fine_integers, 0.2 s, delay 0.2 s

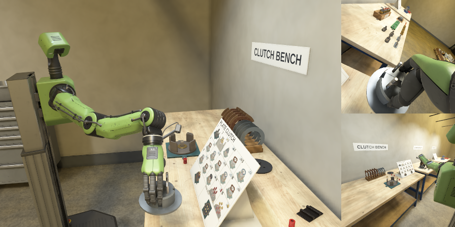R 343 -806 186, 2 1 -100, -39 -92 -1, 74, tips 15 6 125, 20 93 127, 3 98 125, -12 94 122. Base. Camera 171 -1427 646, 32 89 -32, 94 -35 -5
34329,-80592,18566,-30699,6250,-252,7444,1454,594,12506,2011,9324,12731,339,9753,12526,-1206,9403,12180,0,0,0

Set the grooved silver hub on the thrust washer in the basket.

37453,-77027,18487,-30705,4521,741,5956,1762,4894,11600,1956,7412,12838,396,7668,12329,-1209,9385,12182,14,0,-3
